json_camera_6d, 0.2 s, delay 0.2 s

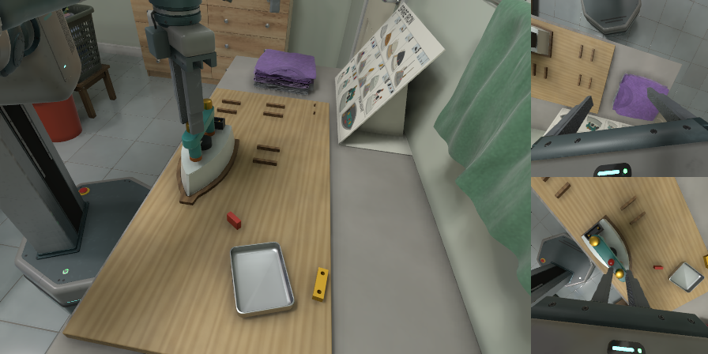R -133 -101 521, -6 73 68, 59 58 -56, 29. L 5 -483 791, -7 73 68, -28 -67 69, 128. Base. Camera 448, 6 -73 -68
{"right": {"position": [-0.133, -0.101, 0.521], "rotation": [0.802, -0.368, 0.470, 0.593, 0.576, -0.562], "gripper": 0.029}, "left": {"position": [0.005, -0.483, 0.791], "rotation": [-0.959, 0.142, -0.246, -0.276, -0.669, 0.690], "gripper": 0.128}, "base": [0.000, 0.000, 0.000]}

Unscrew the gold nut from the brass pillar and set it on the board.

{"right": {"position": [-0.133, -0.108, 0.515], "rotation": [0.987, 0.149, -0.065, -0.149, 0.668, -0.729], "gripper": 0.029}, "left": {"position": [0.005, -0.483, 0.791], "rotation": [-0.959, 0.143, -0.245, -0.276, -0.668, 0.691], "gripper": 0.128}, "base": [0.000, 0.000, 0.000]}
